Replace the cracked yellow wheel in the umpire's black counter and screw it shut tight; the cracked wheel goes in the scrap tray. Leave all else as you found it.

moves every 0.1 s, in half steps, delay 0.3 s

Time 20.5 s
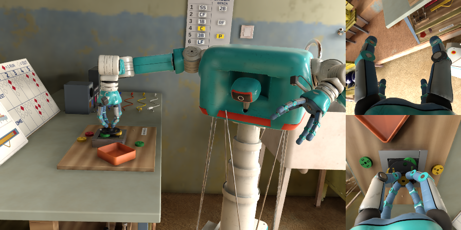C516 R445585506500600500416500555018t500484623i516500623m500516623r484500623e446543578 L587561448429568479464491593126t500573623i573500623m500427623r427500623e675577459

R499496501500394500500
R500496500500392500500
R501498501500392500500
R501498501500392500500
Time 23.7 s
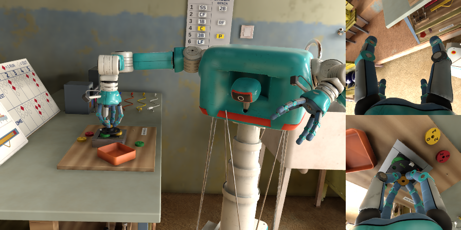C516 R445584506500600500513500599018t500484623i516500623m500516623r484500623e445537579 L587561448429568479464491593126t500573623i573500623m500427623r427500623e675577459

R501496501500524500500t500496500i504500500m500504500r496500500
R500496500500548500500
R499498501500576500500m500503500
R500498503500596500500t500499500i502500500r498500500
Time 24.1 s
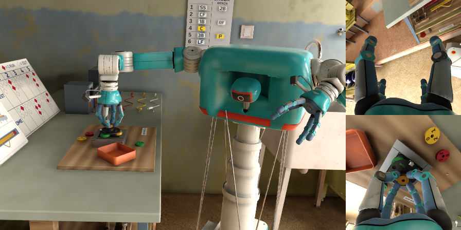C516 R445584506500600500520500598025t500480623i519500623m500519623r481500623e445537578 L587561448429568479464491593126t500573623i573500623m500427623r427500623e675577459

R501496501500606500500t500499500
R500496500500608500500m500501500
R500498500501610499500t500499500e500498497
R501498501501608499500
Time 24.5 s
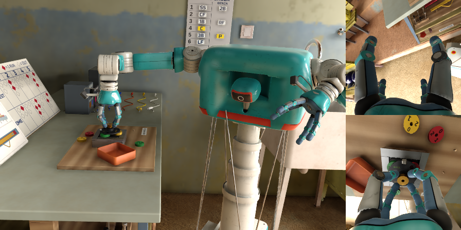C516 R445584506500600500575500566030t500478623i522500623m500522623r478500623e446538579 L587561448429568479464491593126t500573623i573500623m500427623r427500623e675577459

R501496501500608500500
R501496501500610500500
R500498500501608499500
R500498500501608499500
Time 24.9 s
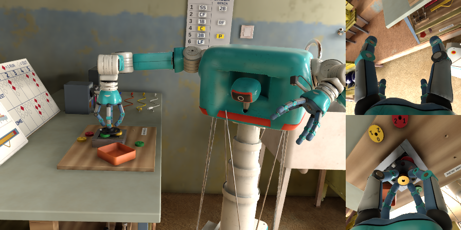C516 R445584506500600500600500491032t500477623i522500623m500523623r478500623e446538579 L587561448429568479464491593126t500573623i573500623m500427623r427500623e675577459

R501498501501608501500
R501498501501608501500
R501498501501608499500
R500496503500608497500e500500500
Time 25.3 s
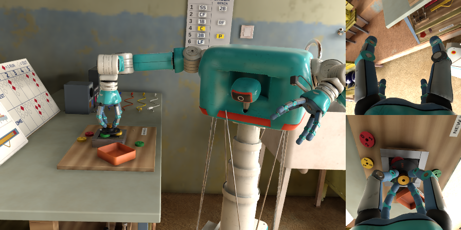C516 R445584506500600500563500422032t500477623i522500623m500523623r478500623e446539578 L587561448429568479464491593126t500573623i573500623m500427623r427500623e675577459

R500496503500610500500
R501496501500610500500
R503498500500608500500
R500498500500608500500
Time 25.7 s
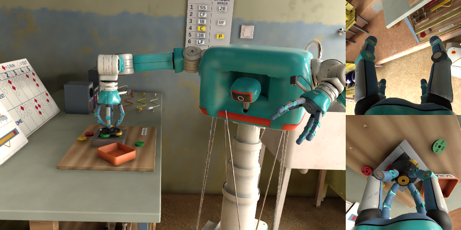C516 R445584506500600500487500401032t500477623i522500623m500523623r478500623e446539579 L587561448429568479464491593126t500573623i573500623m500427623r427500623e675577459

R499498501500608500500
R499498501501608499500e500500500
R501498501501610499500
R501496501500608500500
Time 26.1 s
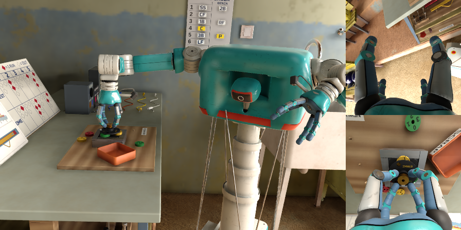C516 R445584506500600500420500440032t500477623i522500623m500523623r478500623e446541578 L587561448429568479464491593126t500573623i573500623m500427623r427500623e675577459

R501496501500608500500
R501496501500604500500
R500498500500586500500
R500498500500564500500
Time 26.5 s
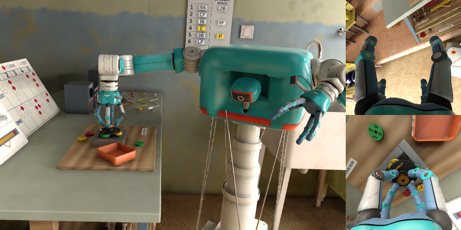C516 R445584506500600500401500516032t500477623i522500623m500523623r478500623e446541578 L587561448429568479464491593126t500573623i573500623m500427623r427500623e675577459

R501498501500536500500
hold
R501496501500502500500
hold
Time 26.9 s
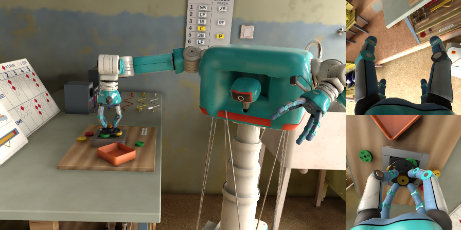C516 R445584506500600500420500560032t500477623i522500623m500523623r478500623e446543578 L587561448429568479464491593126t500573623i573500623m500427623r427500623e675577459

hold
R500498500t500504500i496500500m500496500r504500500
R500500500t500509500i491500500m500491500r509500500
Rt500504499i494500498m500494498r506500498
R500498503500498500500t500502500i498500500m500497500r503500500
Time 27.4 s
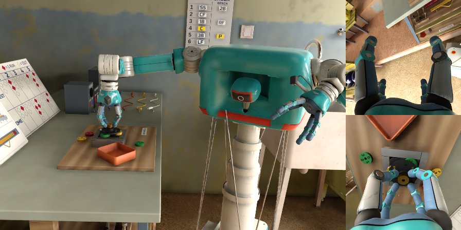C516 R445584506500600500421500561030t500478623i522500623m500522623r478500623e446543578 L587561448429568479464491593126t500573623i573500623m500427623r427500623e675577459

R500498503500490500500t500503498i496500498m500496498r504500498
R501498501500478500500t500509496i489500495m500488495r512500495
R501498501500456500500t500514494i482500491m500482491r519500491
R500496503500432500500t500514493i481500490m500481490r520500490
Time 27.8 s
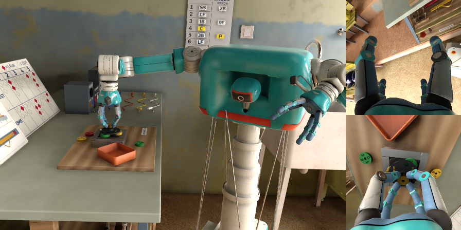C516 R445584506500600500419500558022t500482623i518500623m500518623r482500623e446543578 L587561448429568479464491593126t500573623i573500623m500427623r427500623e675577459

R499496501499414501500m500481490r519500490
R500498500499402501500t500509496i487500494m500487494r513500494e499490501
R501498501500396500500
R500496503500396500500t500510495i486500493m500486493r514500493
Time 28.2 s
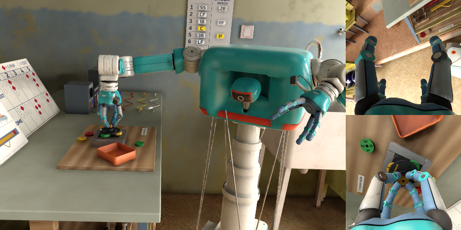C516 R445584506500600500401500516018t500484623i516500622m500516623r484500623e446542578 L587561448429568479464491593126t500573623i573500623m500427623r427500623e675577459

R499498501500396500500i487500494m500487494r513500494
R499498501499396501500
R500498503499394501500t500509496
R500498503500396500500t500511494i485500492m500485492r515500492
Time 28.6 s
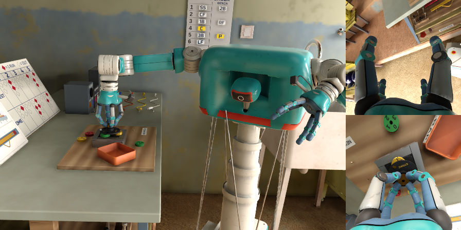C516 R445584506500600500418500443019t500484623i516500623m500516623r484500623e446541578 L587561448429568479464491593126t500573623i573500623m500427623r427500623e675577459

R500498500500396500500t500512494i483500491m500483491r517500491
R500498500500396500500t500513493i481500490m500481490r518500490
R501498501500394500500t500509496i487500494m500487494r513500494
R501498501500394500500
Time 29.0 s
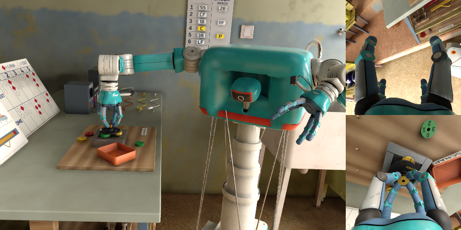C516 R445584506500600500481500402018t500484623i516500622m500516623r484500623e446540578 L587561448429568479464491593126t500573623i573500623m500427623r427500623e675577459

R500498503497394500500
R500498503497396500500e499490501
R501498501500394500500
R500498500500394500500t500510495i485500493m500484492r515500492
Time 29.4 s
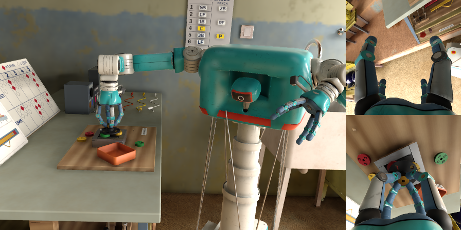C516 R445584506500600500555500417019t500484623i516500623m500516623r484500623e446539579 L587561448429568479464491593126t500573623i573500623m500427623r427500623e675577459

R501498501499396501500
R501498501499396501500t500509495i487500493m500486493r513500493
R501498501500396500500i487500494
R501498501500394500500
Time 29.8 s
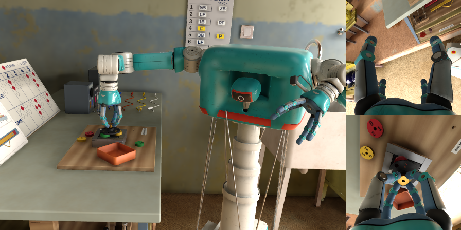C516 R445584506500600500598500480019t500484623i516500623m500516623r484500623e446538578 L587561448429568479464491593126t500573623i573500623m500427623r427500623e675577459

R501498501499394501500
R501498501499396501500t500510495i486499493r514499493
R501498501500394500500t500511495i484499492m500484492r516499492
R500498503500398500500t500513494i483499491m500482491r518499491
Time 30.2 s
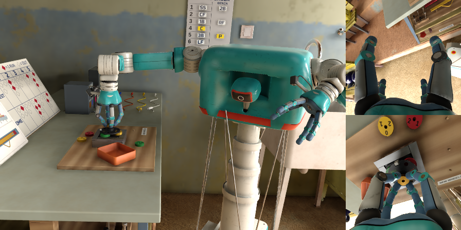C516 R445584506500600500584500554019t500484623i516500623m500516623r484500623e446538578 L587561448429568479464491593126t500573623i573500623m500427623r427500623e675577459

R500498503499414499500t500511495i484499492m500484492r516499492
R501498501500438500500t500509496i487499494m500487494r513499494
R501498501500466500500t500510495i486499493m500486493r514499493
Rt500512494i484499492m500484492r516499492
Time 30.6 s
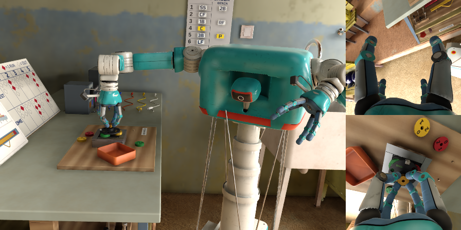C516 R445584506500600500528500596018t500484623i516500623m500516623r484500623e446537578 L587561448429568479464491593126t500573623i573500623m500427623r427500623e675577459

Rt500513493i482499490m500482490r518499490
Rt500511494i484499492m500484492r516499492
Rt500509496i487499494m500487494r513499494
R500496503t500503499i496500498m500495498r504500498
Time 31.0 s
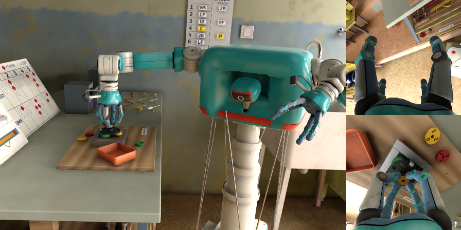C516 R445584506500600500513500599018t500484623i516500623m500516623r484500623e446537578 L587561448429568479464491593126t500573623i573500623m500427623r427500623e675577459

Rt500499500i501500500m500501500r499500500
R501496501t500498500i502500500m500502500r498500500
R501496501500504500500t500497500i503500500m500503500r497500500
R500496500500524500500t500496500i504500500m500504500r496500500
R500496500500550500500r497500500e500496500
R501496501500578500500m500503500r498500500
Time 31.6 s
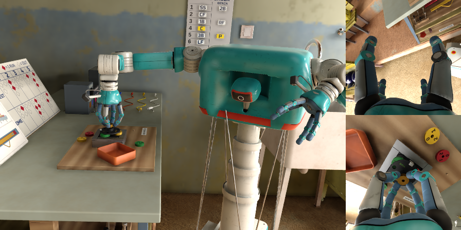C516 R445584506500600500514500599024t500481623i518500623m500518623r481500623e446537578 L587561448429568479464491593126t500573623i573500623m500427623r427500623e675577459

R500496503500600500500i502500500
R500498503500608500500t500499500r499500500
R500498500500612500500
R501498499501612499500r499500500
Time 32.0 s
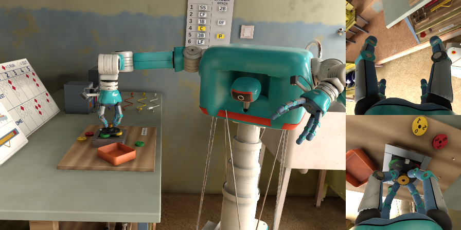C516 R445584506500600500563500578030t500478623i522500623m500522623r478500623e446537579 L587561448429568479464491593126t500573623i573500623m500427623r427500623e675577459

R500498500501612499500e500500497
R501498501501612501500
R501496501501612501500
R501496501500612500500
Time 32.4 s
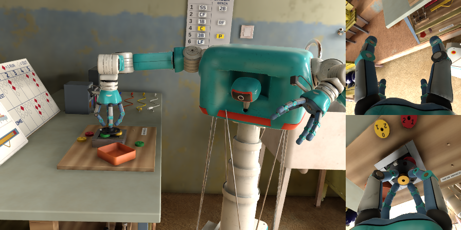C516 R445584506501600500600499507032t500477623i523500623m500522623r478500623e446538578 L587561448429568479464491593126t500573623i573500623m500427623r427500623e675577459

R499498501500612500500
R501498501501612499500
R501496501501612499500
R501498501500612500500e500500500
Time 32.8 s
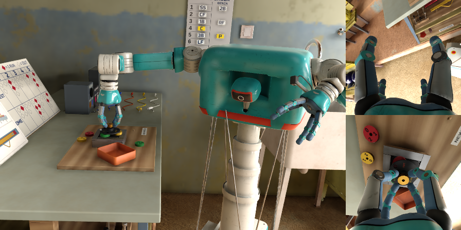C516 R445584506500600500573500431032t500477623i523500623m500522623r477500623e446539578 L587561448429568479464491593126t500573623i573500623m500427623r427500623e675577459

R500498500500610500500
R501496501500610500500
R501498501500612500500
R501498501500612500500
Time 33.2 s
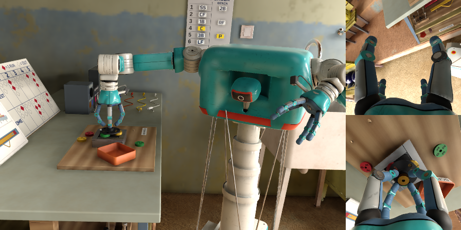C516 R445584506500600500499500400032t500477623i523500623m500522623r477500623e446539578 L587561448429568479464491593126t500573623i573500623m500427623r427500623e675577459

R500496500500612500500
R499496501500612500500e499496501
R500498503501612499500
R501496501500612500500
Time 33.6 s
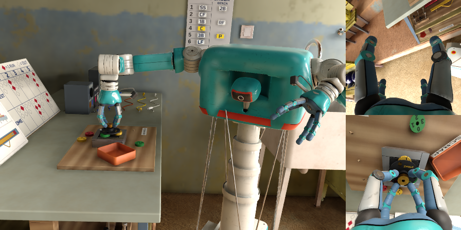C516 R445584506500600500426500433032t500477623i523500623m500522623r477500623e446540578 L587561448430568479464491593126t500573623i573500623m500427623r427500623e675577459

R501496501500608500500
R500498500500590500500
R500498500500568500500
R501498501500536500500
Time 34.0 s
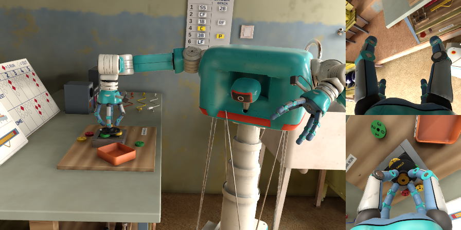C516 R445584506500600500400500508032t500477623i523500623m500522623r477500623e446541578 L587561448429568479464491593126t500573623i573500623m500427623r427500623e675577459

R500498503500512500500
hold
hold
R501498501t500505500i496500500m500496500r504500500
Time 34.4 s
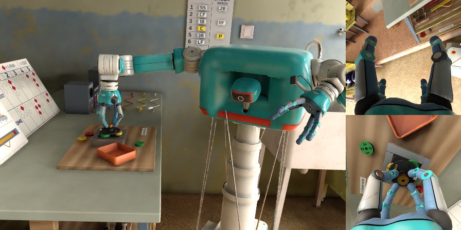C516 R445584506500600500408500539032t500477623i523500623m500522623r477500623e446541578 L587561448429568479464491593126t500573623i573500623m500427623r427500623e675577459

Rt500511500i489500500m500489500r511500500
Rt500504498i494500498m500494498r506500498
R501498501500498500500t500501500i498500500m500497500r502500500
R500498500500490500500t500505498i495500498m500495498r505500498
R500498500500476500500t500511496i488500495m500487495r512500495
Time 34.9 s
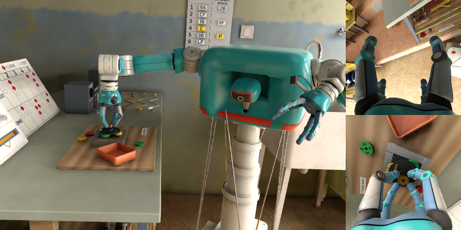C516 R445584506500600500408500539021t500483624i517500623m500517624r483500624e446541578 L587561448429568479464491593126t500573623i573500623m500427623r427500623e675577459

R501498501500454500500t500515493i481500490m500480490r519500490
R501498501499432501500t500515492i481500489m500480488r520500489
R500496503497412500500i481500490m500480489
R500496503500398500500
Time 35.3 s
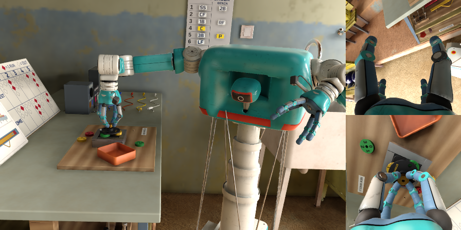C516 R445584506500600500404500527018t500484623i516500623m500516623r484500623e446541578 L587561448429568479464491593126t500573623i573500623m500427623r427500623e675577459

R500498500500394500500t500514493
R500498500500392500500
R500496503499392501500
R500498503499392501500
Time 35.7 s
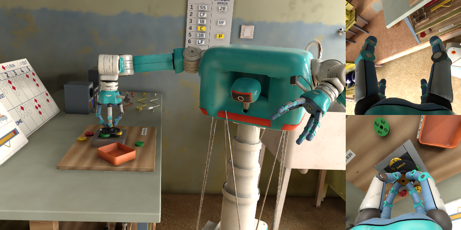C516 R445584506500600500408500461017t500485623i516500623m500515623r484500623e446541578 L587561448429568479464491593126t500573623i573500623m500427623r427500623e675577459

R500498500500392500500
R500498500500392500500e500492500
R501498501500392500500
R500498503499392501500
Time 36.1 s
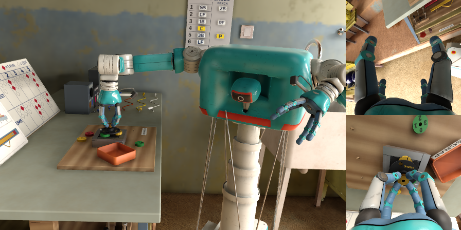C516 R445584506500600500463500407017t500485623i516500623m500515623r485500623e446540578 L587561448429568479464491593126t500573623i573500623m500427623r427500623e675577459

R501498501499392501500
R501498501500392500500
R500498500500392500500
R500498500500392500500
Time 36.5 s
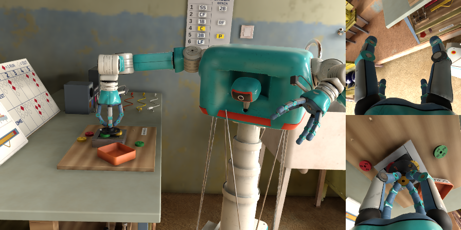C516 R445584506500600500541500409017t500485623i515500623m500516623r484500623e446539578 L587561448429568479464491593126t500573623i573500623m500427623r427500623e675577459

R500498503499392499500
R500498503499392499500
R500498500499392501500
R500498500499392501500
